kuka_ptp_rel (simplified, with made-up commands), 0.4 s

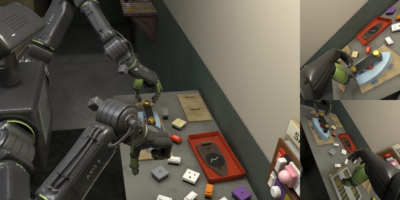R joints 129 78 -95 120 108 -78 11, 378 -276 213, 0 0 -100, 82 57 0, 68, tips 15 5 125, 24 88 126, 6 89 126, -10 40 66, -21 39 59. L joints 149 30 -135 124 88 -50 85, 437 117 139, 0 1 -100, -100 5 0, 37, tips 15 -21 124, 24 -72 125, 6 -73 125, -10 -40 66, -21 -40 59. Torso joints 270. Base. Camera 271 -856 782, 15 82 -55, 99 -16 3

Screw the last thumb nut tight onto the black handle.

R: PTP_REL {A1 0.13, A2 -0.09, A3 0.09, A4 -0.12, A5 0.12, A6 -0.16, A7 0.02}
R: GRIP(68.2)
L: PTP_REL {A1 -7.12, A2 -11.56, A3 8.44, A4 -9.85, A5 11.10, A6 -27.75, A7 35.20}
SET_torso({t1 -1.3})
